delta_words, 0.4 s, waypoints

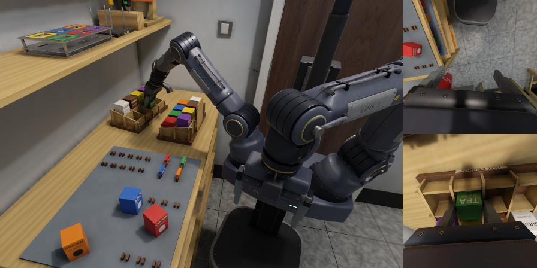R -263 569 1117, -35 93 13, -36 0 -93, 59. L 151 387 296, 0 100 0, 90 0 -44, 110. Base. Camera 655, 3 57 82, 100 -5 0

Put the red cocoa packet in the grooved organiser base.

R left 2 up 31 near 3 tipaway 0 close 3 L right 0 B500500500
